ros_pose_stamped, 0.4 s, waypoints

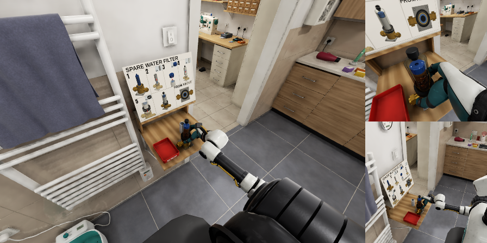R 485 -375 69, 50 50 -71, 71 -70 0, 69, tips 15 5 125, 24 89 125, 6 89 126, -10 40 65, -21 39 60. Base. Head -35 43. Camera 68 -52 684, 59 -41 -69, -57 -82 1
pose: {position: {x: 0.4851, y: -0.3748, z: 0.0694}, orientation: {x: -0.853, y: -0.355, z: -0.353, w: 0.147}}
gripper: {position: 0.0691}
thumb: {thumb_x: 0.0151, thumb_y: 0.0049, thumb_z: 0.1246}
index: {index_x: 0.0235, index_y: 0.0889, index_z: 0.1254}
middle: {middle_x: 0.0060, middle_y: 0.0891, middle_z: 0.1255}
ring: {ring_x: -0.0097, ring_y: 0.0402, ring_z: 0.0654}
little: {little_x: -0.0213, little_y: 0.0389, little_z: 0.0597}
base: {forward: 0.0000, left: 0.0000, turn_left: 0.000}
head: {pan: -0.603, tilt: 0.744}

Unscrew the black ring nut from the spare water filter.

pose: {position: {x: 0.4853, y: -0.3742, z: 0.0684}, orientation: {x: -0.919, y: -0.100, z: -0.379, w: 0.042}}
thumb: {thumb_x: 0.0151, thumb_y: 0.0044, thumb_z: 0.1246}
index: {index_x: 0.0235, index_y: 0.0890, index_z: 0.1254}
middle: {middle_x: 0.0060, middle_y: 0.0892, middle_z: 0.1255}
ring: {ring_x: -0.0097, ring_y: 0.0402, ring_z: 0.0657}
little: {little_x: -0.0210, little_y: 0.0390, little_z: 0.0593}
base: {forward: 0.0000, left: -0.0002, turn_left: 0.000}
